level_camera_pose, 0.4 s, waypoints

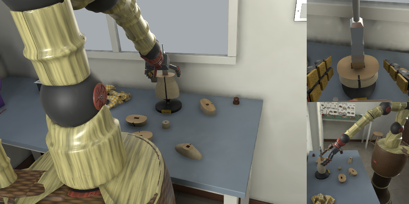R -2 518 1200, 17 70 70, 97 -1 -23, 112. Base. Camera 692, -5 48 88, 99 11 0
R499629550517570570597499477112 B500500500

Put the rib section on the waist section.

R497627544516571569598500478127
